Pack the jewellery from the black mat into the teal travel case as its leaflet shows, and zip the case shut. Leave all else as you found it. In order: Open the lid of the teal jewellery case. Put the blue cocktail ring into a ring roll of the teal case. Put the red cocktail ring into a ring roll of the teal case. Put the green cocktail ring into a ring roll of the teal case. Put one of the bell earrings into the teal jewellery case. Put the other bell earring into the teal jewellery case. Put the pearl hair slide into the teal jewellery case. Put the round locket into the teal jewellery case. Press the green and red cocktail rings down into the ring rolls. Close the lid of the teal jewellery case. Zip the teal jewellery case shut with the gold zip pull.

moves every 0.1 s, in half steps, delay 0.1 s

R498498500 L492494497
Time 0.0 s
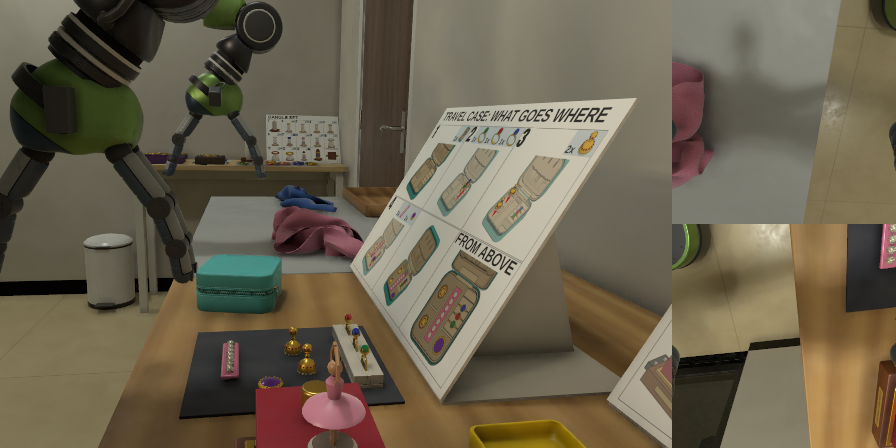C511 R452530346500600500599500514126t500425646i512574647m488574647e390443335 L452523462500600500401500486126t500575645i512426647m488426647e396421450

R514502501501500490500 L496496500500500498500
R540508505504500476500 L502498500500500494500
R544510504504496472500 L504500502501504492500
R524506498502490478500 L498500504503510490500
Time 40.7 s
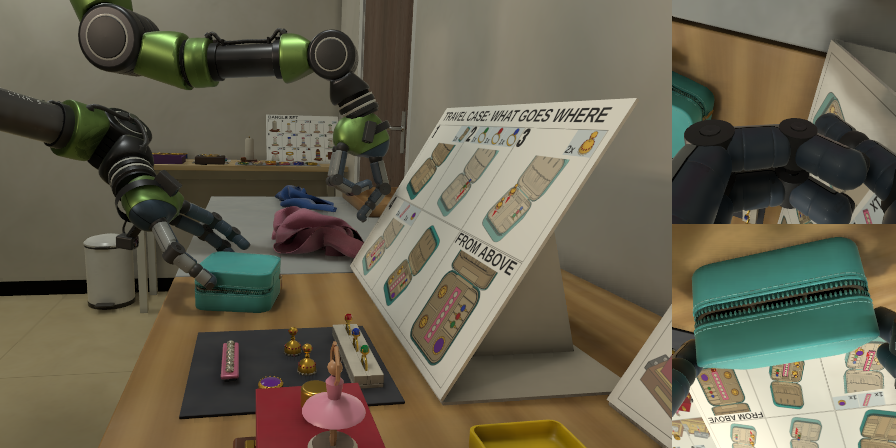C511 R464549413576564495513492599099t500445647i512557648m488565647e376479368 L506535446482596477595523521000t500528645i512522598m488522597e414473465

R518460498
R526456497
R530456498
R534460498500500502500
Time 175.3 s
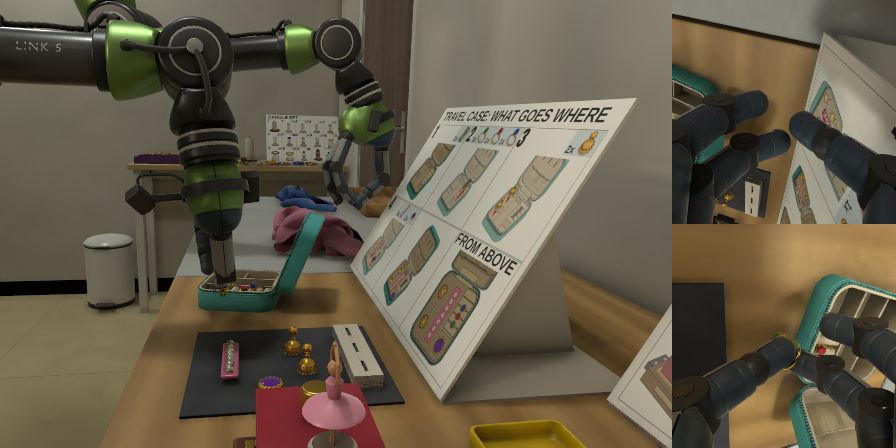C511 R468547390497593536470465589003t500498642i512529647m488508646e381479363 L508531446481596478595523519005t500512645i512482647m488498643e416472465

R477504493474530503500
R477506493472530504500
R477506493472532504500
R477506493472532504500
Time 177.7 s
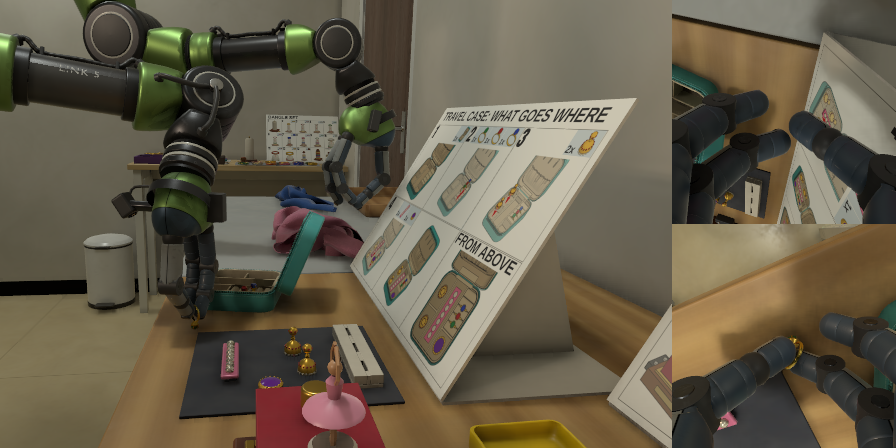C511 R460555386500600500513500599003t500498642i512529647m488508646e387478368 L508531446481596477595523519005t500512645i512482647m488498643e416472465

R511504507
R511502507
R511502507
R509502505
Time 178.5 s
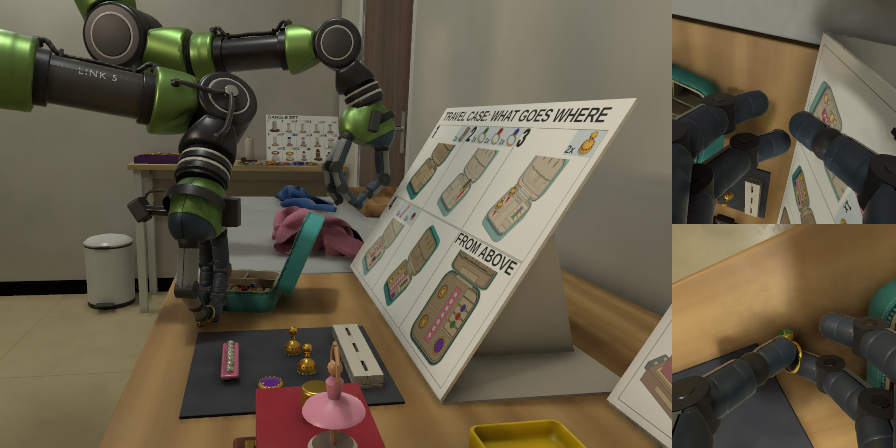C511 R464556388500600500513500599004t500498642i512529647m488509646e391477370 L508531447481596477595523519005t500512645i512482647m488498643e416472465

hold
hold
Rt500493503m500503500
hold
Rt500493502
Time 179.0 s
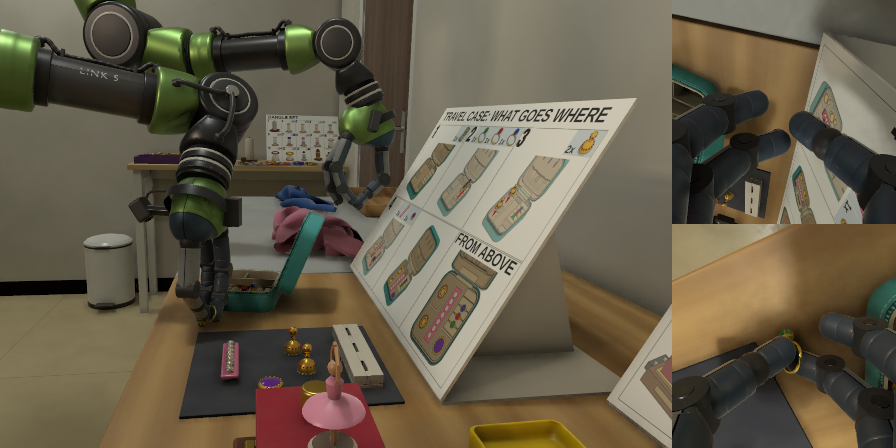C511 R464556388500600500513500599007t500495643i512529647m488509646e391477370 L508531447481596477595523519005t500512645i512482647m488498643e416472465

Rt500494501m500503499
Rt500494501m500503499
Rt500494501
Rm500504500
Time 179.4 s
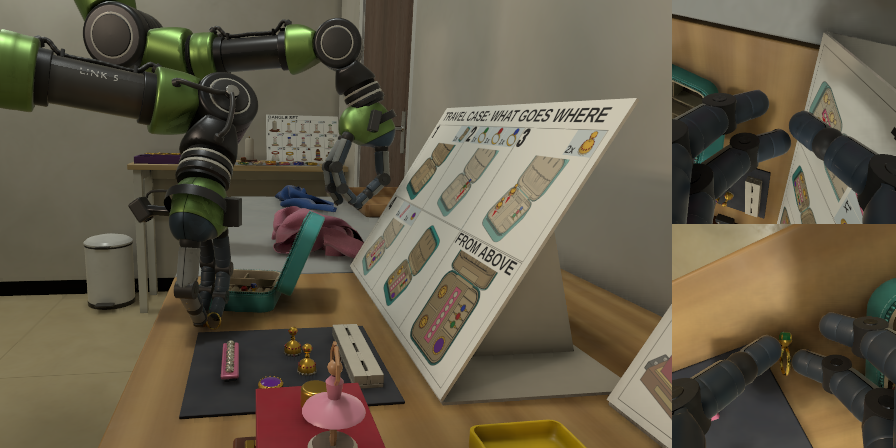C511 R464556388500600500513500599016t500488645i512529647m488513646e391477370 L508531447481596477595523519005t500512645i512482647m488498643e416472465

Rm500504500
Rm500504500
Rm500505500
Rm500505501
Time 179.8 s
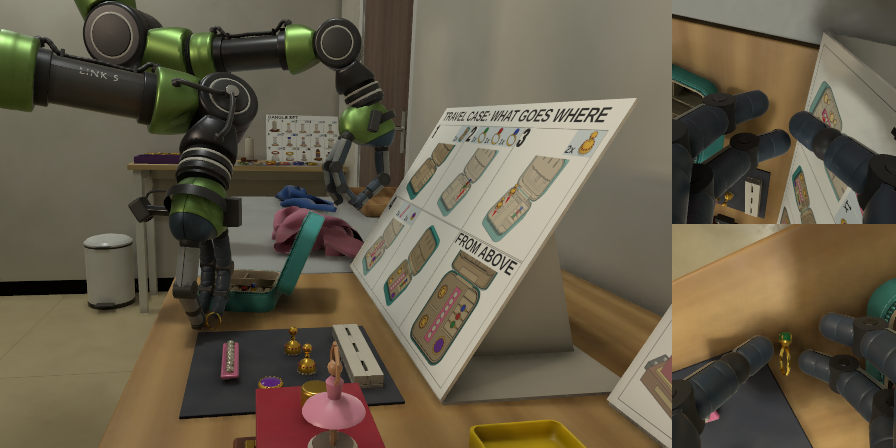C511 R464556388500600500513500599021t500485645i512529647m488517646e391477370 L508531447481596477595523519005t500512645i512482647m488498643e416472465

Rm500505501
Rm500505501
Rm500505500
R500498498500496500500m500505500
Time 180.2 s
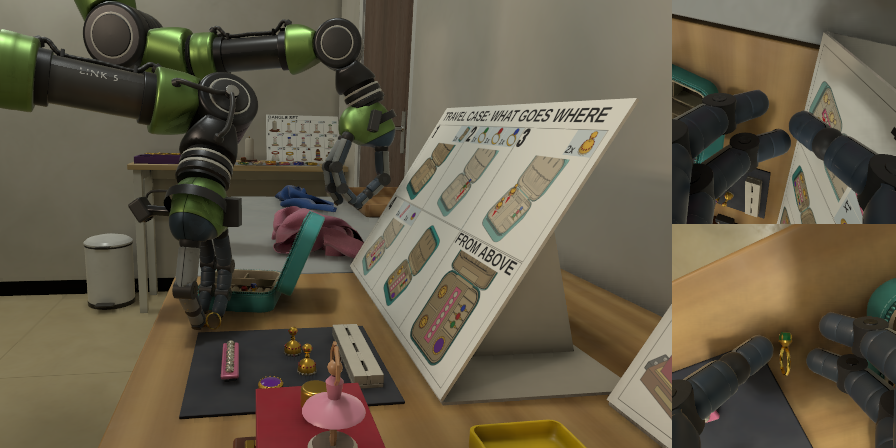C511 R464556388500600500513500599024t500485645i512529647m488522646e391477370 L508531447481596477595523519005t500512645i512482647m488498643e416472465

R501498496498490498500m500503500
R507498493496480497500
R511496492493468495500
R513496492493460493500
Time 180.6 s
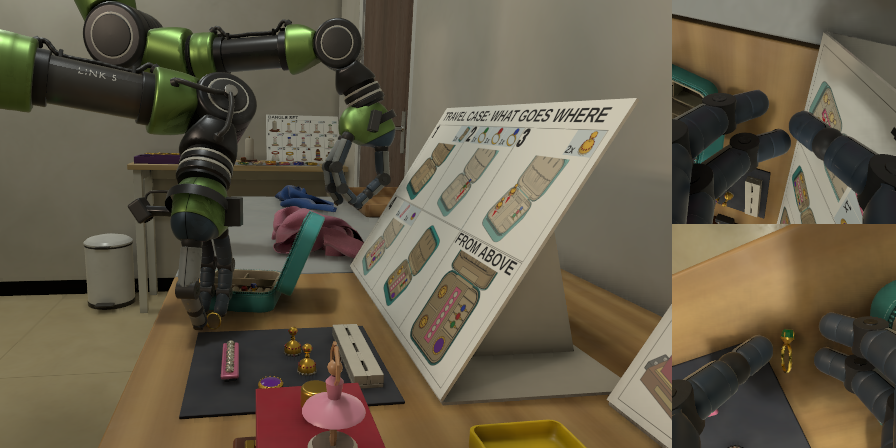C511 R465556387501600498506502600026t500485645i512529647m488526646e390477369 L508531447481596477595523519005t500512645i512482647m488498643e416472465

R511496494491454493500
R508498497491454493500
R508498501491452491500
R508498503491452491500
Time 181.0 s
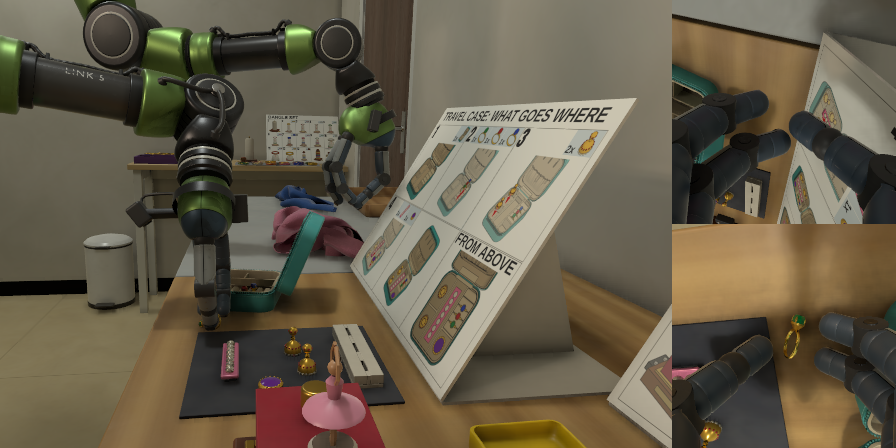C511 R467556386506600494479507598026t500485645i512529647m488526646e386478368 L508531447481596477595523519005t500512645i512482647m488498643e416472465

R506498503491452491500
R506498501491456493500
R504498499493464495500
R503498496495474495500
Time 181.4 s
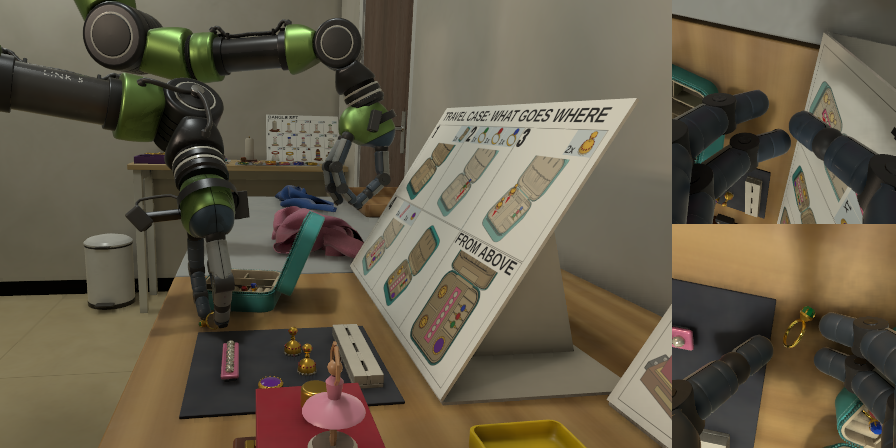C511 R469556387512599491454514588026t500485645i512529647m488526646e381479366 L508531447481596477595523519005t500512645i512482647m488498643e416472465

R501498492497484496500
R500500488
R500500488
R501498492
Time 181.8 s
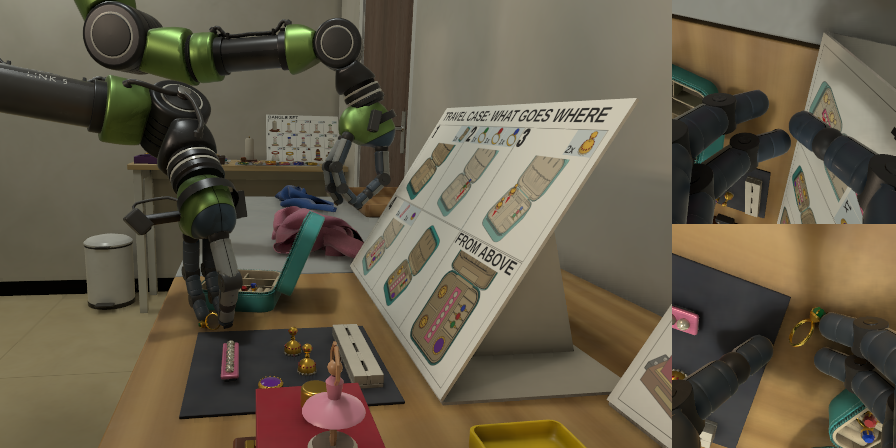C511 R469556385514599490446516583026t500485645i512529647m488526646e379479365 L508531446481596477595523519005t500512645i512482647m488498643e416472465

R499494496
R498488500
R496480503500498500500
R495474505500492502500
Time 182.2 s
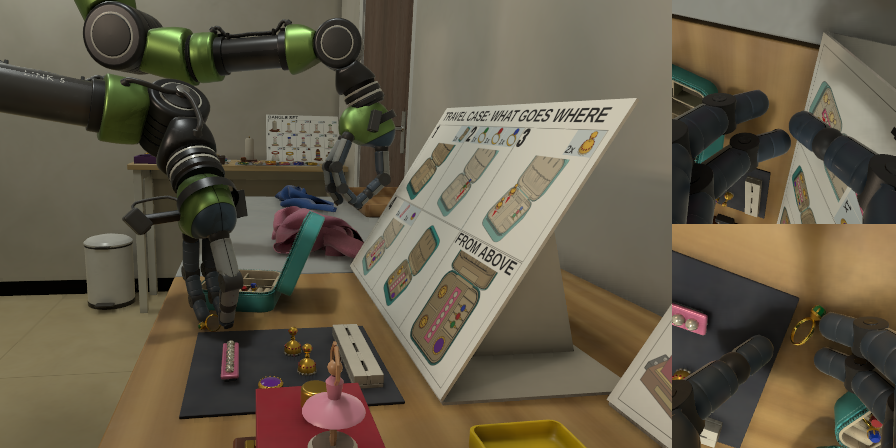C511 R470555385515598491446516583026t500485645i512529647m488526646e379479364 L508531446481596477595523519005t500512645i512482647m488498643e416472465

R491474505503482506500
R489478506504472512500
R486484504506464515500
R486488504506458515500
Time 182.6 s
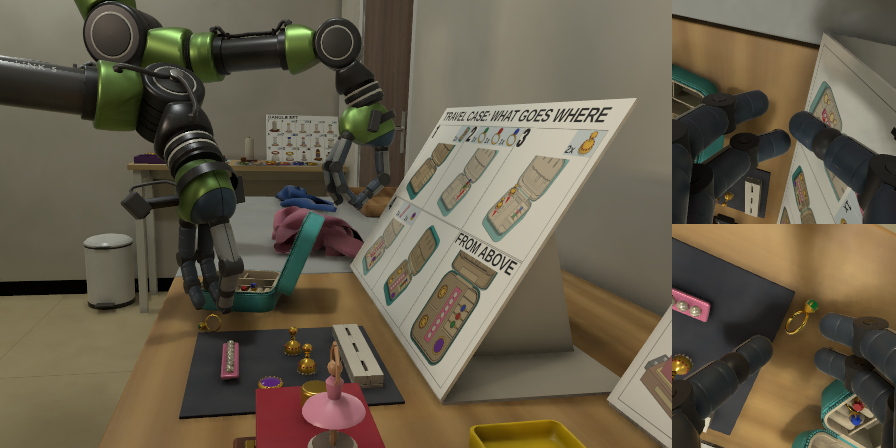C511 R468551386511599493436512576026t500485645i512529647m488526646e376480363 L508531446481596477595523519005t500512645i512482647m488498643e416472465

R484490504506456515500
R486492504506460513500
R488492504506468511500
R492496503503478508500
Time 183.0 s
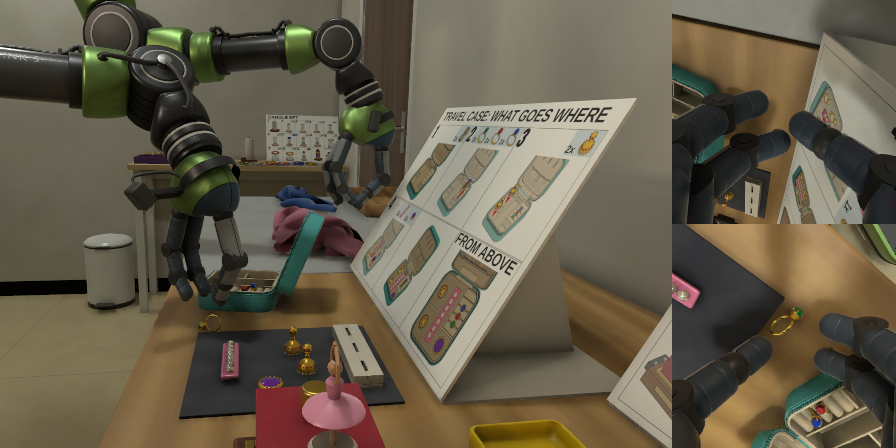C511 R466549387503600499419503558026t500485645i512529647m488526646e373480361 L508531446481596477595523519005t500512645i512482647m488498643e416472465

hold
R496498501
hold
hold
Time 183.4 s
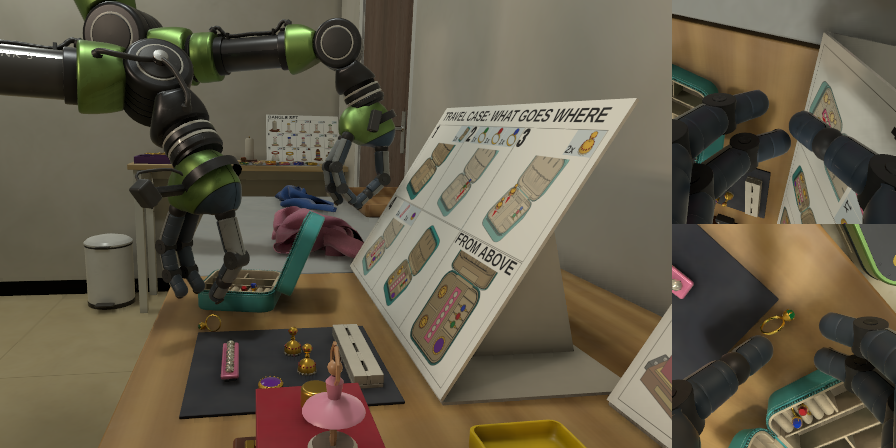C511 R465549387500600500415500552026t500485645i512529647m488526646e372480361 L508531446481596477595523519005t500512645i512482647m488498643e416472465

hold
R497502496502494502500
R497504492503484506500
R496508486504472512500
